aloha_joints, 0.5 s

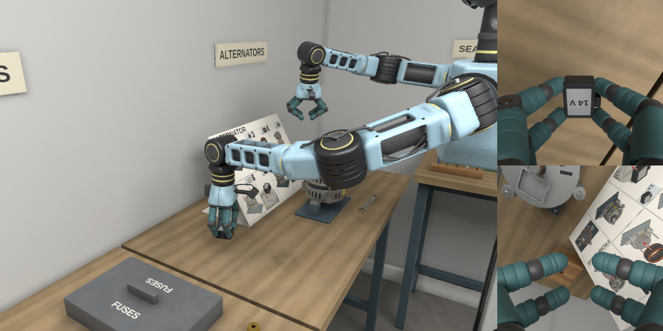R joints 93 12 -80 71 80 -106 25, 541 -55 285, 9 -15 -98, 85 53 0, 19, tips 19 -18 109, 19 18 109, -19 17 109, -19 -18 109. L joints 61 45 -61 58 -111 85 118, 566 392 74, 0 0 -100, -32 95 0, 25, tips 19 19 130, 19 -22 130, -19 -21 131, -19 20 131. Torso joints 785. Base. Camera 51 1088 565, 50 -80 -34, -85 -53 0
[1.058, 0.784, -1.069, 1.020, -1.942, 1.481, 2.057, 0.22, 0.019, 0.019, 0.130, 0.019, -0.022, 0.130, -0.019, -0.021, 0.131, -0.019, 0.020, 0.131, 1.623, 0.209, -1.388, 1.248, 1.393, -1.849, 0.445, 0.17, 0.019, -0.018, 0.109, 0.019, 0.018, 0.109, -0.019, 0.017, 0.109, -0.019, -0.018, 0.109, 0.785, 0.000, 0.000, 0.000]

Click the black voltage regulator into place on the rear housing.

[1.066, 0.765, -1.072, 0.983, -1.944, 1.478, 2.040, 0.09, 0.019, -0.013, 0.112, 0.019, 0.025, 0.097, -0.019, 0.026, 0.096, -0.019, -0.027, 0.096, 1.622, 0.196, -1.392, 1.217, 1.389, -1.844, 0.428, 0.17, 0.019, -0.018, 0.109, 0.019, 0.018, 0.109, -0.019, 0.017, 0.109, -0.019, -0.018, 0.109, 0.785, -0.070, -0.024, 0.002]
